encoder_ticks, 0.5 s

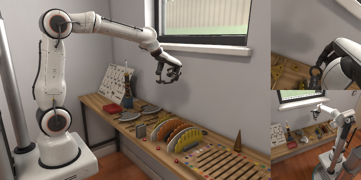R joints 0 3 101 -21 44 7, 667 1 265, 2 4 -100, 98 -22 1, 19, tips 24 38 154, 24 94 156, 9 64 89, -14 61 80, -31 59 72. Torso joints 369. Base. Camera -50 -785 555, 51 81 -29, 84 -55 -4
2049,2085,3202,1811,2554,2127,19,24,38,154,24,94,156,9,64,89,-14,61,80,-31,59,72,369,0,0,2048

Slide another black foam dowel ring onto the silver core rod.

1932,2102,3127,1829,2626,2095,4,25,44,152,25,89,154,9,64,89,-14,61,79,-30,59,73,369,0,0,2048
